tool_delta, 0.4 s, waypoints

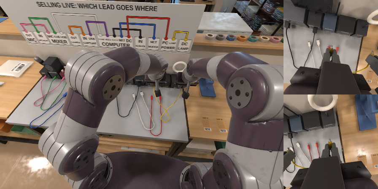R 213 505 457, 4 90 43, 100 0 -10, 10. L 67 503 470, 5 90 43, 99 0 -11, 10. Base. Camera 652, 0 79 62, 100 0 0

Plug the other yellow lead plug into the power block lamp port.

R505501595500490500490 L503499583500490500490 B500500500
